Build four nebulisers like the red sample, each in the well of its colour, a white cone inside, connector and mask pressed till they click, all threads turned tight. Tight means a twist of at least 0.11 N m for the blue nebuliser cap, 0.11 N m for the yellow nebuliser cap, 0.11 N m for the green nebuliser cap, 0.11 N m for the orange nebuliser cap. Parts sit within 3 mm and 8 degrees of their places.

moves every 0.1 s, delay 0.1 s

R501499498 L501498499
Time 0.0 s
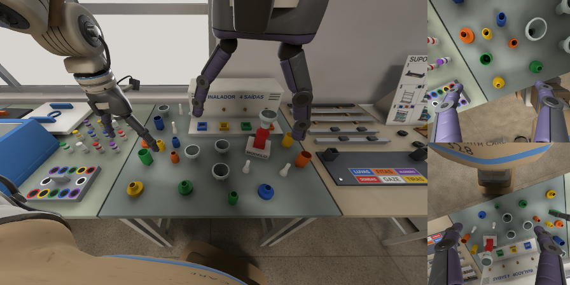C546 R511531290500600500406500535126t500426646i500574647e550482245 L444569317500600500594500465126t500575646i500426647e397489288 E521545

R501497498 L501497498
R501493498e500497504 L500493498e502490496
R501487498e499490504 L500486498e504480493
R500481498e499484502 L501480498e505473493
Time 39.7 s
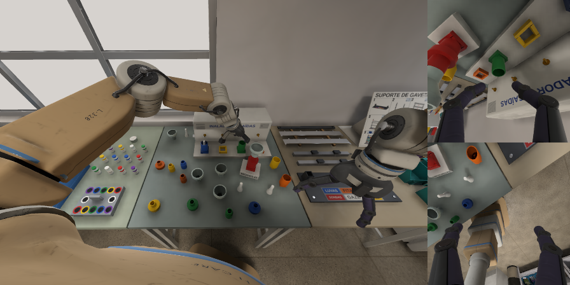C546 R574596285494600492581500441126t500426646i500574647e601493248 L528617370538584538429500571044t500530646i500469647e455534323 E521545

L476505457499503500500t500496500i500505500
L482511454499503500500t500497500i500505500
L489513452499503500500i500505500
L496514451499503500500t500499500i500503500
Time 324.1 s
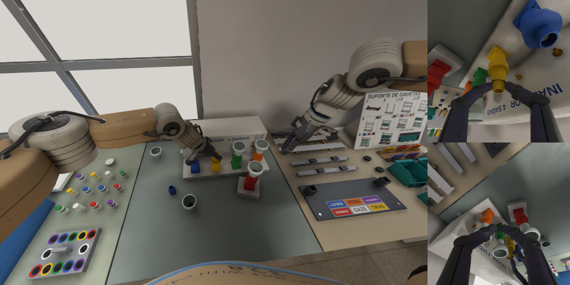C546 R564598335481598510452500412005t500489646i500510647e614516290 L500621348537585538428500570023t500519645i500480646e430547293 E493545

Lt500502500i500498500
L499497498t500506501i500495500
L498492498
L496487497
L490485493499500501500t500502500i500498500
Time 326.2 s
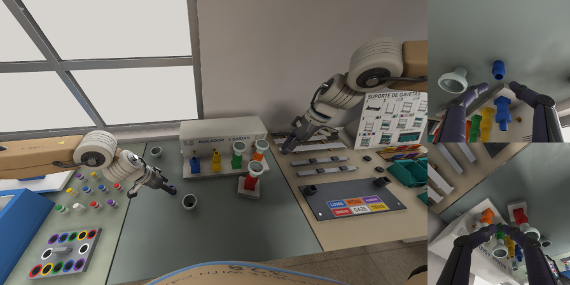C546 R564598336481598510452500412005t500489646i500510647e614516290 L454635319526593527428500569036t500527646i500474646e389551279 E493545

hold
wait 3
L501499499
hold
hold
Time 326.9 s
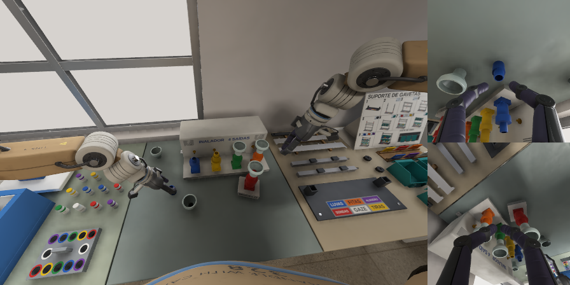C546 R564598336481598510452500412005t500489646i500510647e614516290 L454635319526593527428500569036t500527646i500474646e390551280 E493545

L500499498
hold
hold
L498502499
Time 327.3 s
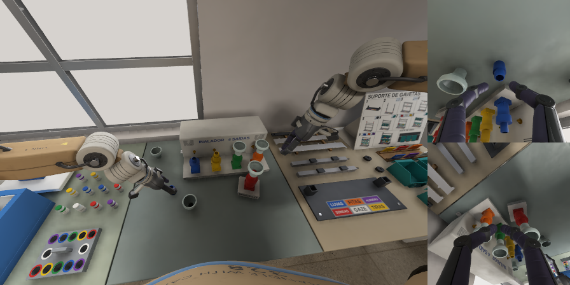C546 R564598336481598510452500412005t500489646i500510647e614516290 L455635319526593527428500569036t500527646i500474646e390551280 E493545

L498506499
L498510499
L499511499t500496500i500504500
L499509499t500495499i500508498
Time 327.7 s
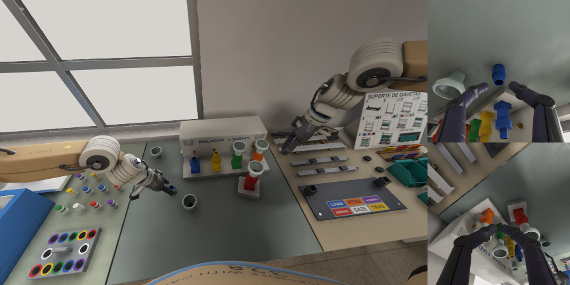C546 R564598336481598510452500412005t500489646i500510647e614516290 L454640319526593527428500569035t500526646i500474646e390554279 E493545

L500507498t500497500i500503500
Lt500493498i500510497
L499500499t500501501i500498501
Lt500494498i500510497
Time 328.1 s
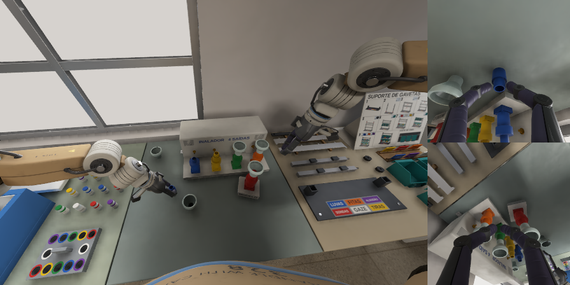C546 R564598336481598510452500412005t500489646i500510647e614516290 L454642319526593527428500569021t500520645i500482645e390555279 E493545

Lt500498501i500501502
Lt500497501
Lt500497499i500504499
Lt500490495i500517492
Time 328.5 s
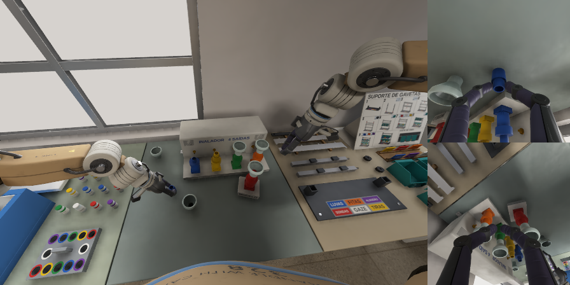C546 R564598336481598510452500412005t500489646i500510647e614516290 L454642319526593527428500569019t500518646i500482646e390555279 E493545

Lt500483491i500528485
Lt500483492
L500495499t500482492i500527487
L500488499t500482493
